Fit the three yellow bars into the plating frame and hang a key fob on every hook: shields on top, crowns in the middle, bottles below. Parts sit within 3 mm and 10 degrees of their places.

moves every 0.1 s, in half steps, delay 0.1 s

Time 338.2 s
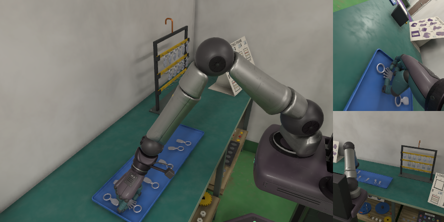C533 R464679379486599510440500420016t517525606i517568607m506544569r490540562l479540556e530551396

hold
Rm500500497r500501497l500500498
hold
Rm500500497r500501498l500501498
R505496504500502500500
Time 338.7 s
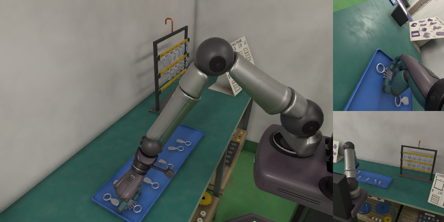C533 R464679379486599510440500420016t517525606i517568607m506544566r490541558l479540553e530551396

R507482511497504500500m500501498r500501498
R512466524493516502500
R518450545485532503500t501511496r500501499l500501499
R527442566477550507500
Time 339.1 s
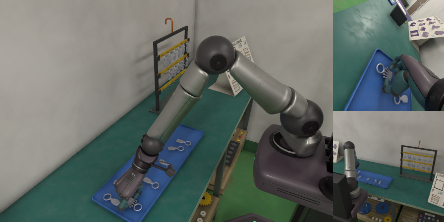C533 R465677380487599509438499422016t517525607i518568607m506545563r490542556l478541552e531550397

R537438589470564510500
R542440609466572511500
R548442624464574510500e546458538
R550446632463574512500
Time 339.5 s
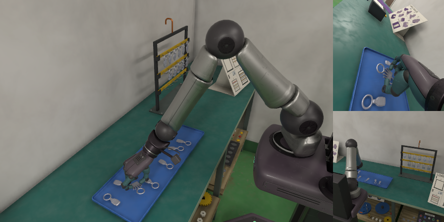C533 R469667393483599499417485446016t517525607i518568608m506545563r490542556l478542551e538541404

R553446637463574515500
R554448643465572516500
R556450647467570517500
R556454647467568517500
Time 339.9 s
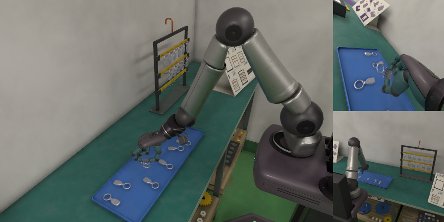C533 R477658414473595487405472489016t517525607i518568608m506545563r490542556l478542551e545536412

R556456647468566518500
R554458646468564518500
R554460646470562520500e530494549
R551462646470560522500e527498546
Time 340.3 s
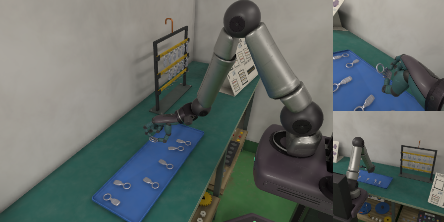C533 R485651438458589483412464531016t517525607i517568608m506545563r490542556l478542551e552533421

R551462646472560524500e526500545
R551462646473560525500
R551464646472560526500
R548464646474562528500
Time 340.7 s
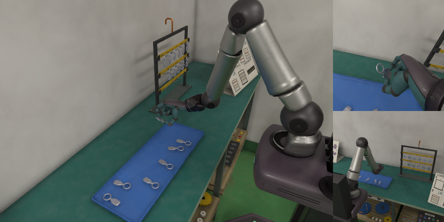C533 R492644462442580486433462564016t517525607i517568608m506545563r490542556l478542551e557533429

R546466647474562530500
R544466646474564530500
R542468644474566533500
R539468642475568536500
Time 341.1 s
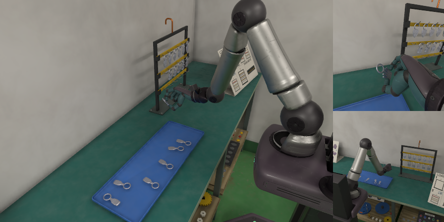C533 R499638487426568498466466588016t517525607i517568608m506545563r490542556l478542551e561533436

R535470638475570539500
R529472632475570539500e488518516
R523476624477570540500
R513478607478566538500
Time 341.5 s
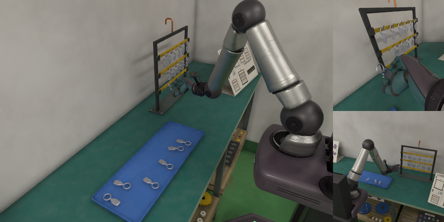C533 R505633511417552519508477597016t517525607i517568608m506545563r490542556l478542551e562536440

R503484588481560534500
R494488566485546526500
R487492546491532518500
R488494529494518511500
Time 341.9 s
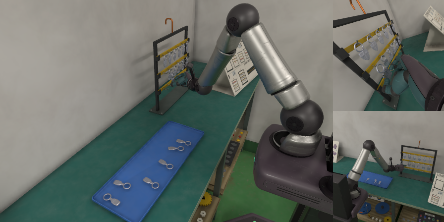C533 R506629528418539542543493590016t517525607i517568608m506545563r490542556l478542551e558539441

hold
R496496505499504502500
hold
hold
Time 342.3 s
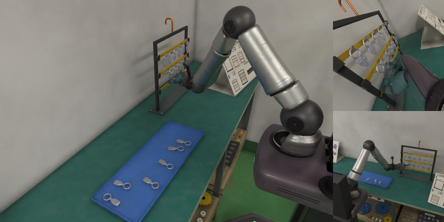C533 R505629532420536548551498586016t517525607i517568608m506545563r490542556l478542551e556540441

hold
hold
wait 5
R488502506502504504500
R475504513504506508500
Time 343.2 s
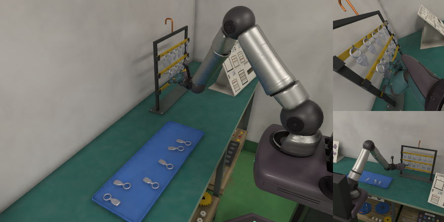C533 R504629532420537548551498586016t517525607i517568608m506545563r490542556l478542551e556540441

R468510515
R468514515
R476518512500502503500
R481520511
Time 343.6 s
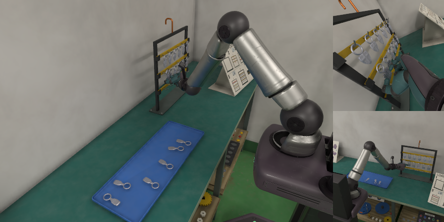C533 R499631535420533550553498585016t517525607i517568608m506545563r490542556l478542551e552544442

R489522507
R495520504
R500516500
Rt502511496i502489494r499501500
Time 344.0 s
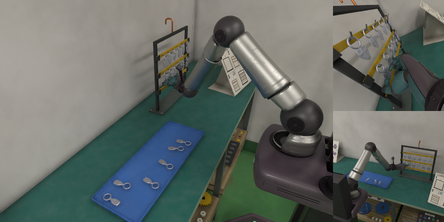C533 R497634536420533551553499584016t517525607i517568608m506545563r490542556l478542551e550547444

hold
hold
hold
hold
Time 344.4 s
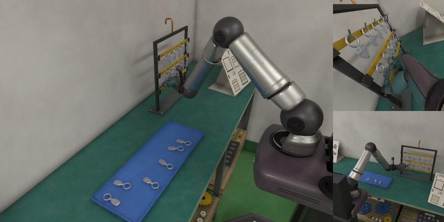C533 R497635536420533551553499584016t518525607i518567607m506545563r490543556l478542551e550548444

hold
Rt500506498i500495498
Rt499500500i500499500
Rt500498500i500502500
Rt500496501i500504500
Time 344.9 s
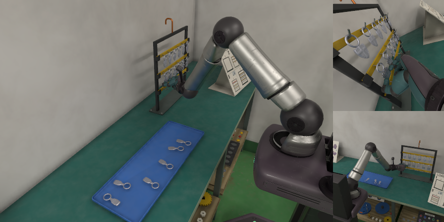C533 R497635536420533551553499584016t518525607i517567607m506545563r490543556l478542551e550548444

Rt500497500m500500501r500500501l500500501
Rm500499505r500498503l500498504
Rt499500499m500500506r500499503l500499503
Rm500500506r500498506l501498505
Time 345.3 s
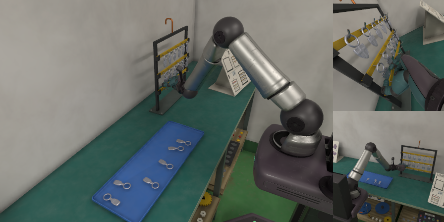C533 R497635536420533551554499584021t518522607i517571607m506545565r490542557l478541552e550548444

Rm500500506r500500504l501500503
Rm500499505r500500504l500501503
Rr500500502l500500502
Rr500500502
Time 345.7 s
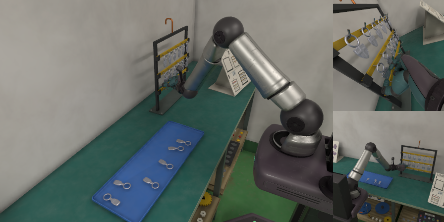C533 R497635536420533551553499584020t517522607i517571607m506544572r490541563l478540557e550548444

hold
R509498495r500499501l501500501
R519496489t500506500i500495501r500499501l501499501
R534494479499502502500t500507500i499498500
R553492468496506502500t500505499i500496499m500500499r500500499l500500499
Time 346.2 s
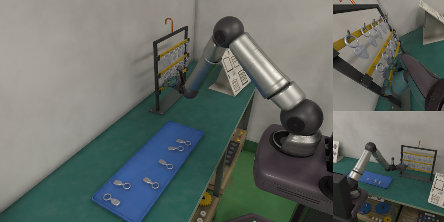C533 R498635535420533551553499584018t517523607i517570607m506544574r490540565l479539559e550548444

R576486450494510501500t501507500i501495500m500500501r500500501l501500500
R591480441493512499500t500504500m500500501r500500501
R576466450494508498500t501500500i500496500l500500501
R544458473497500498500t500499500i500496500
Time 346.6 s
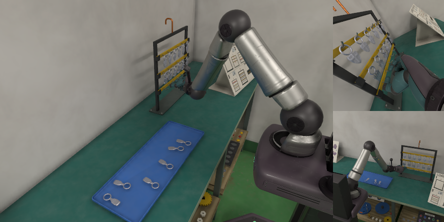C533 R508633529423534553557501582007t517532606i518564608m506543574r490540566l479539559e554541441

R493460509499492494500t500501500
R452472536502486494500t500501500i500499500
R433482547505486494500t501505498i501495498m500500498r500500498l501500498
R437490542505486496500t500502500i500499500m500501500r500500499l501500500
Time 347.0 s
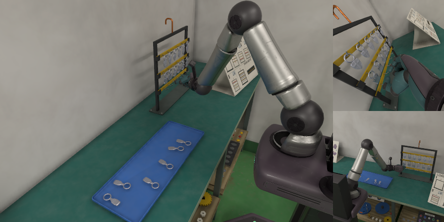C533 R511627528422536551555501583005t517532606i518561608m506543574r490540566l478539560e559536438

R453494532t500502499i500497499m500500499l500500499
R464496523t500499501i500502501m500500501r500500501l500500501
R472498516
R479498511t500499501
